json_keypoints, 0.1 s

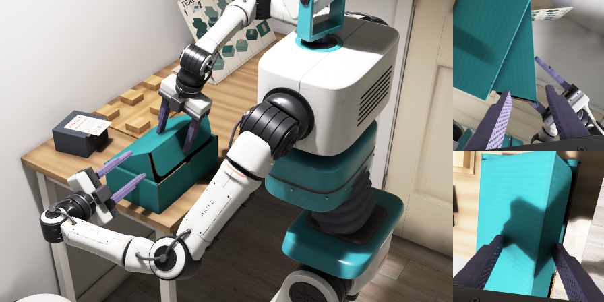R 437 41 148, 30 0 -95, -95 1 -30, 77. L 440 203 153, -1 -100 0, 56 -1 83, 53. Base. Camera -460 1179 1106, 45 -69 -57, -84 -54 0
{"right": {"points": [400.4, 41.9, 262.6, 482.8, 40.8, 162.9, 390.8, 42.2, 133.6]}, "left": {"points": [441.1, 323.5, 153.2, 460.1, 203.2, 183.4, 419.1, 203.8, 123.0]}, "base": [0.0, 0.0, 0.000]}

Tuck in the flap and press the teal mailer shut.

{"right": {"points": [398.0, 42.6, 257.3, 483.1, 40.9, 160.1, 392.6, 42.2, 128.2]}, "left": {"points": [441.5, 323.6, 153.0, 460.5, 203.3, 183.1, 419.4, 203.9, 122.8]}, "base": [0.1, 0.0, 0.000]}
